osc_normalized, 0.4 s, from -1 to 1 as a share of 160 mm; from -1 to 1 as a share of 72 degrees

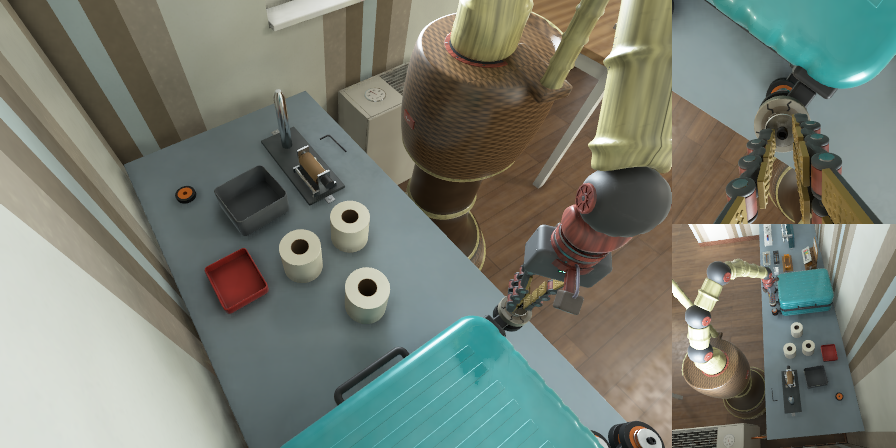R 275 594 218, 0 0 -100, 79 -61 0, 16. Base. Camera 652 736 828, -17 -54 -83, -95 32 -2

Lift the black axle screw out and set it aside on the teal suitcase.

[-0.014, 0.033, 0.012, 0.000, -0.005, -0.700, 0.76, 0.000, 0.000, 0.000]
